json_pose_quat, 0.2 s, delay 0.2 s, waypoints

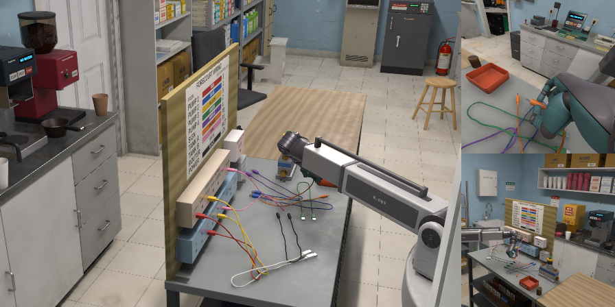R 474 -499 119, 12 -43 -89, -99 -16 -6, 0, tips 18 37 104, 20 57 104, 7 33 70, -8 28 64, -17 31 57. Base. Camera 293 1396 1028, 24 -89 -40, -96 -27 2
{"arm": {"position": [0.474, -0.499, 0.119], "rotation": [0.126, 0.736, -0.636, 0.193], "gripper": 0.000, "thumb": [0.018, 0.037, 0.104], "index": [0.020, 0.057, 0.104], "middle": [0.007, 0.033, 0.070], "ring": [-0.008, 0.028, 0.064], "little": [-0.017, 0.031, 0.057]}, "base": [0.000, 0.000, 0.000]}

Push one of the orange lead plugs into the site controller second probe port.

{"arm": {"position": [0.505, -0.441, 0.130], "rotation": [0.104, 0.820, -0.519, 0.216], "thumb": [0.018, 0.045, 0.098], "index": [0.021, 0.049, 0.098], "middle": [0.007, 0.032, 0.071], "ring": [-0.008, 0.029, 0.064]}}
